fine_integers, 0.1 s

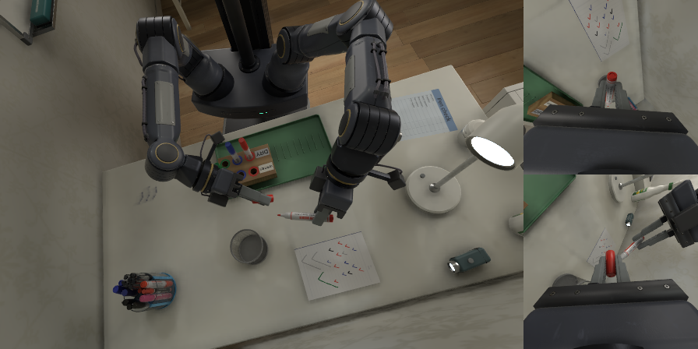R 615 138 189, 19 81 -56, 23 52 82, 16. L 650 260 199, 40 -31 -86, 87 -15 46, 15. Base. Camera 776 246 774, -35 -18 -92, -6 98 -17
61512,13783,18933,4625,26812,14440,1579,64964,26048,19858,20553,16257,1713,1536,0,0,0

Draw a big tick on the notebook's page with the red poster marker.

61007,15194,17816,2831,27029,12915,0,66257,26540,19135,21565,14928,3322,36,-2,1,1
